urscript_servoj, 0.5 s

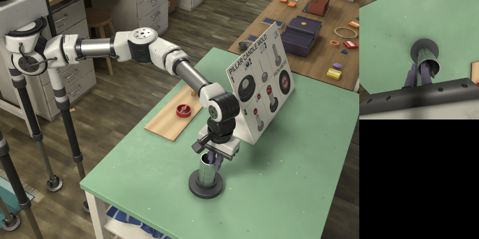R joints -38 98 95 64 81 89 67, 883 68 118, 0 0 -100, -100 4 0, 10. Torso joints 678. Camera 1141 -587 935, -37 63 -68, 84 53 3
servoj([-0.6629, 1.7046, 1.6613, 1.1158, 1.4091, 1.5492, 1.1651])
rq_move(231)
set_torso([0.678])

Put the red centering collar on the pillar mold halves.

servoj([-0.6611, 1.7492, 1.6342, 1.1022, 1.3812, 1.5958, 1.1725])
rq_move(230)
